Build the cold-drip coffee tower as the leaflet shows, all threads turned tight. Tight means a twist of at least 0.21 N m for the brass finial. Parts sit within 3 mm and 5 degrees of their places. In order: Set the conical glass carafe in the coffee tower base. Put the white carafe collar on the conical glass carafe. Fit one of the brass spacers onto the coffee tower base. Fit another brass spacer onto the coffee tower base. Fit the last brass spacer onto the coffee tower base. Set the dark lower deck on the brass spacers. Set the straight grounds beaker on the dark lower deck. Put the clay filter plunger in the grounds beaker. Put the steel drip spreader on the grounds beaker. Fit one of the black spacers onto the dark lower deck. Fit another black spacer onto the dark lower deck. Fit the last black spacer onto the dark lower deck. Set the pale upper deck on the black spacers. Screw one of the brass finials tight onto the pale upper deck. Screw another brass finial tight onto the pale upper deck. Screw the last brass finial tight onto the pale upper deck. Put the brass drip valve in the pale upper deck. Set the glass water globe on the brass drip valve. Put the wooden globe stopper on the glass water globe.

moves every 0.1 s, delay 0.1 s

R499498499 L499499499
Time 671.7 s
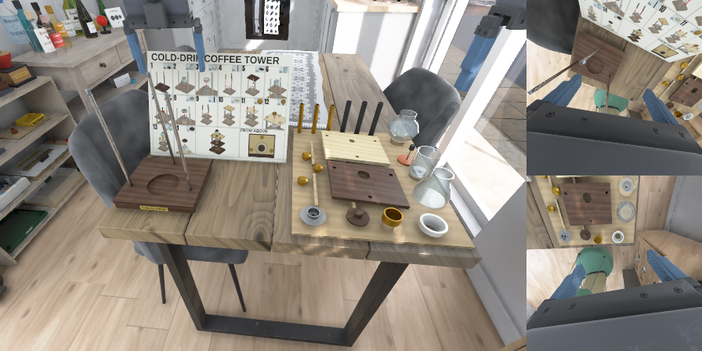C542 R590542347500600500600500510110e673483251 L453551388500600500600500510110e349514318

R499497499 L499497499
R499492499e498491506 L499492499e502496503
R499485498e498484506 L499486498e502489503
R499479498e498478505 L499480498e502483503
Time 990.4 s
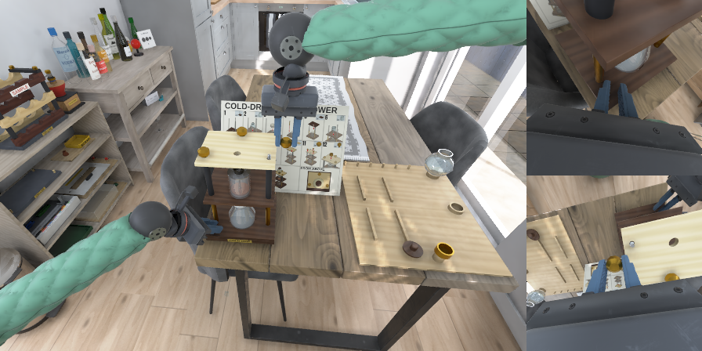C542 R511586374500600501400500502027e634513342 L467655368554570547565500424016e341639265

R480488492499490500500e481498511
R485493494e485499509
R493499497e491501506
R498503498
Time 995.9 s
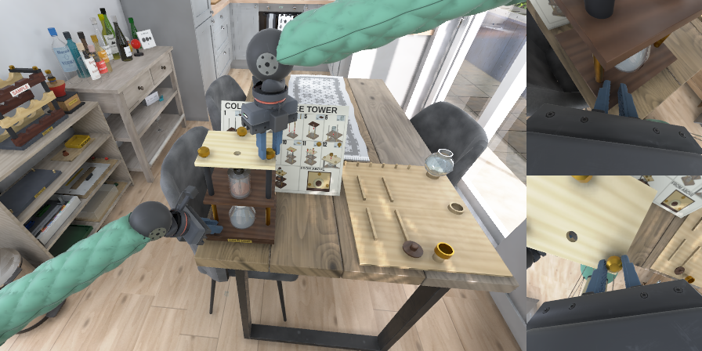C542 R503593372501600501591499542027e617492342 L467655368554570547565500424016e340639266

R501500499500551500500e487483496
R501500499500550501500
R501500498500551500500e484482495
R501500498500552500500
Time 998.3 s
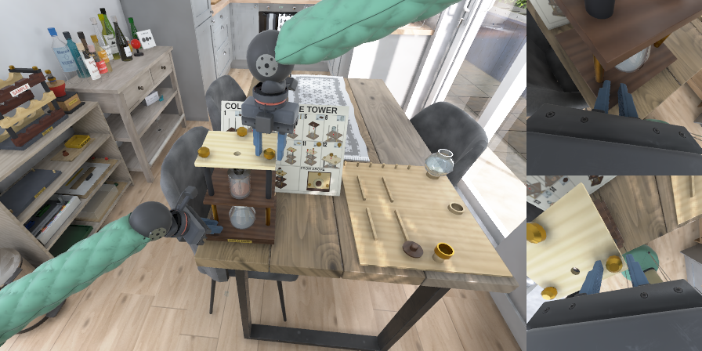C542 R504594372500600501599500486042e615487340 L467655368554570547565500424016e341639265

R501499499500445499500e508523510
R501499499500446500500e506521509
R501499499500445500500
R501499499500446499500e506521509
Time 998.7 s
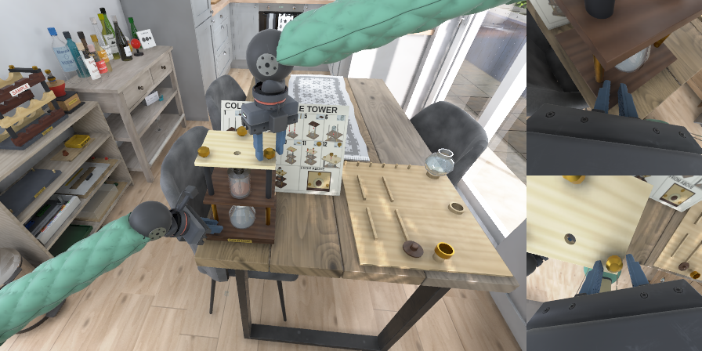C542 R503593372500600501579499561042e619496343 L467655368554570547565500424016e341639265

R501500499500445500500e504519508
R500499499500446500500
R501499499500446500500e505519507
R501499499500446500500
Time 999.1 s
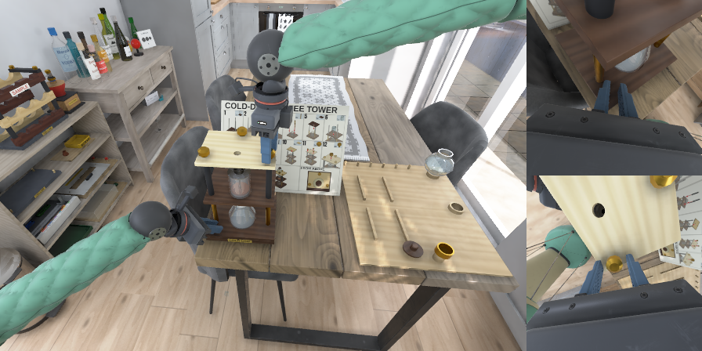C542 R503593372500600501520499598042e621501345 L467655368554570547565500424016e341639265

R501499499500446500500e502516506
R501499499500446499500
R500498499500445499500e501517507
R500500499500446500500e502517506
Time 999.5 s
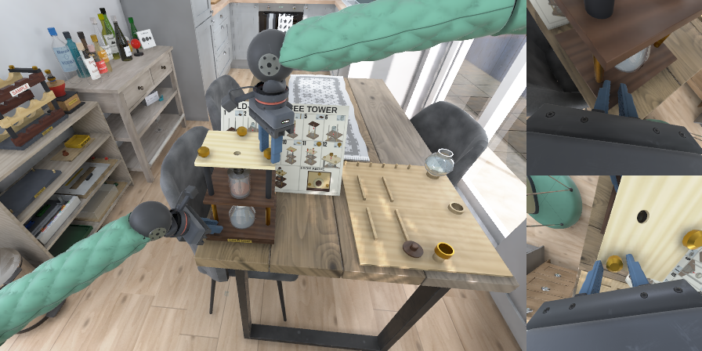C542 R503593372500600501442500582042e623508346 L467655368554570547565500424016e341639265

R500499500500446500500
R501499499500446500500e502516505
R501499499500447500500
R501499499500446500500e501515505
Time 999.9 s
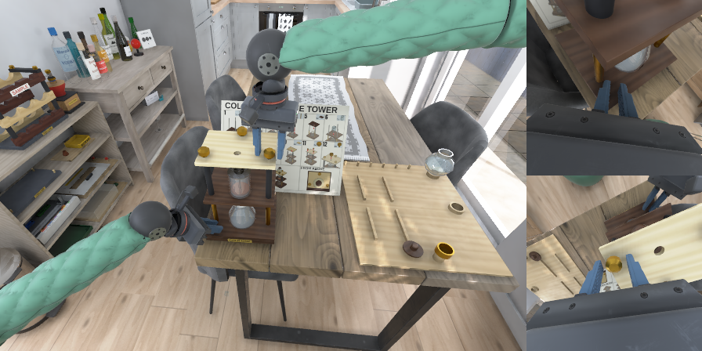C542 R503593372500600501401500515042e625513348 L467655368554570547565500424016e341639265

R501499499500446500500e500512504
R501499499500450500500
R500499499500469500500
R500499499500489500500
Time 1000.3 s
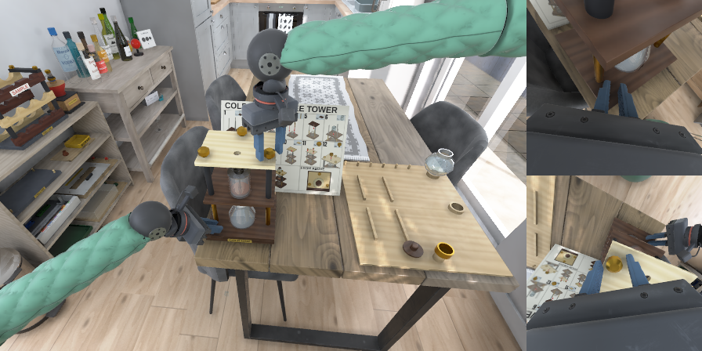C542 R503593372500600500420500441042e626518349 L467655368554570547565500424016e341639266

R501499499500498500500
R501499499500500500479
hold
hold
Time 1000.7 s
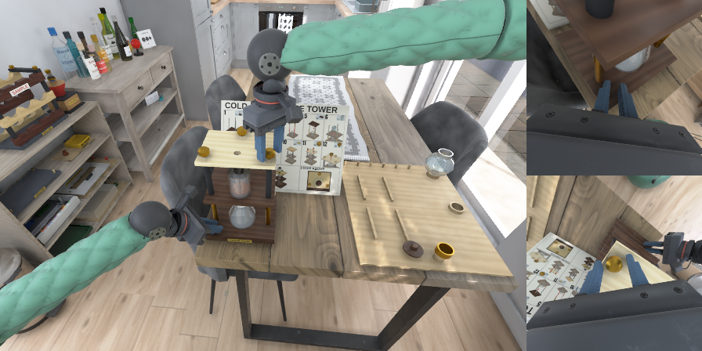C542 R503593372500600500426500433042e626519349 L467655368554570547565500424016e341639265

hold
R500499499500504500500
R500499499500522500493e497496501
R500499499500541500504
